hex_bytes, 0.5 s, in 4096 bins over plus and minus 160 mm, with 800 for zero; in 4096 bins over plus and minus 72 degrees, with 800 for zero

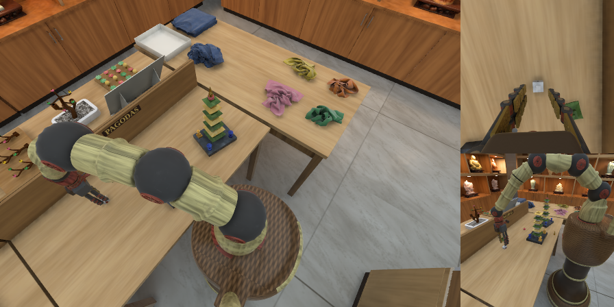R -620 978 325, 2 100 -1, -72 2 70, 51. Base. Camera 1832, 1 87 50, 100 -1 0

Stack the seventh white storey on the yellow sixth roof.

81680E8878008008009E0800800800
